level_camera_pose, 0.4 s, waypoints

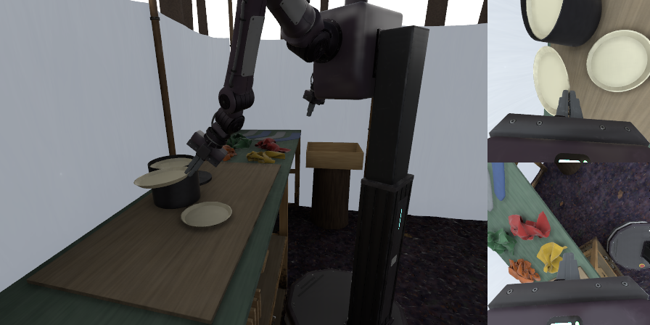R 354 201 1464, -20 95 23, 62 31 -72, 0. L -178 266 766, -65 76 8, 75 65 -12, 2. Base. Camera 1266, -1 30 95, 100 4 0
R588550616480595523562531428000 L455566442435576508575565488002 B500500500

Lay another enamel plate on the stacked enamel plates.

L447557466447578532566563459000
